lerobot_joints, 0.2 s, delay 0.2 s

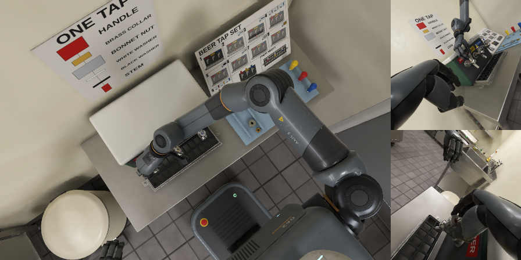R joints 91 26 -125 84 -4 13 90, 475 106 987, 1 0 -100, 0 100 0, 22, tips 16 27 123, 25 66 124, 6 65 124, -13 40 60. L joints -39 41 9 92 -48 58 68, 330 370 977, 37 -39 -84, -60 59 -54, 22, tips 17 -27 123, 25 -66 124, 6 -66 125, -14 -66 121. Torso joints 846. Base. Camera 316 44 2107, 15 -12 -98, -64 -76 0
{"right_j1.pos": 91.4, "right_j2.pos": 25.9, "right_j3.pos": -125.5, "right_j4.pos": 84.2, "right_j5.pos": -3.7, "right_j6.pos": 13.3, "right_j7.pos": 89.7, "right_grip.pos": 23, "right_thumb_x.pos": 16.3, "right_thumb_y.pos": 26.5, "right_thumb_z.pos": 123.3, "right_index_x.pos": 25.2, "right_index_y.pos": 65.7, "right_index_z.pos": 124.1, "right_middle_x.pos": 5.6, "right_middle_y.pos": 65.0, "right_middle_z.pos": 124.3, "right_ring_x.pos": -13.2, "right_ring_y.pos": 40.4, "right_ring_z.pos": 60.5, "left_j1.pos": -39.4, "left_j2.pos": 41.0, "left_j3.pos": 8.6, "left_j4.pos": 92.0, "left_j5.pos": -48.3, "left_j6.pos": 58.1, "left_j7.pos": 68.1, "left_grip.pos": 23, "left_thumb_x.pos": 16.5, "left_thumb_y.pos": -27.4, "left_thumb_z.pos": 123.2, "left_index_x.pos": 25.2, "left_index_y.pos": -66.0, "left_index_z.pos": 124.5, "left_middle_x.pos": 5.6, "left_middle_y.pos": -65.8, "left_middle_z.pos": 124.9, "left_ring_x.pos": -14.3, "left_ring_y.pos": -66.2, "left_ring_z.pos": 121.0, "t1.pos": 845.7, "forward.pos": 0.0, "left.pos": 0.0, "turn_left.pos": 0.0}

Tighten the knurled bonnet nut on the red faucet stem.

{"right_j1.pos": 97.2, "right_j2.pos": 23.1, "right_j3.pos": -127.7, "right_j4.pos": 103.0, "right_j5.pos": 18.0, "right_j6.pos": -33.9, "right_j7.pos": 117.5, "right_grip.pos": 8, "right_thumb_x.pos": 19.5, "right_thumb_y.pos": 45.4, "right_thumb_z.pos": 118.1, "right_index_x.pos": 24.4, "right_index_y.pos": 57.3, "right_index_z.pos": 121.6, "right_middle_x.pos": 5.6, "right_middle_y.pos": 56.9, "right_middle_z.pos": 121.6, "right_ring_x.pos": -13.3, "right_ring_y.pos": 41.4, "right_ring_z.pos": 57.5, "left_j1.pos": -39.7, "left_j2.pos": 41.2, "left_j3.pos": 8.9, "left_j4.pos": 92.4, "left_j5.pos": -48.2, "left_j6.pos": 58.1, "left_j7.pos": 68.4, "left_grip.pos": 23, "left_thumb_x.pos": 16.8, "left_thumb_y.pos": -26.8, "left_thumb_z.pos": 122.9, "left_index_x.pos": 24.8, "left_index_y.pos": -66.0, "left_index_z.pos": 124.4, "left_middle_x.pos": 5.6, "left_middle_y.pos": -65.6, "left_middle_z.pos": 124.7, "left_ring_x.pos": -14.0, "left_ring_y.pos": -65.9, "left_ring_z.pos": 121.0, "t1.pos": 842.5, "forward.pos": 0.0, "left.pos": 0.0, "turn_left.pos": 0.0}
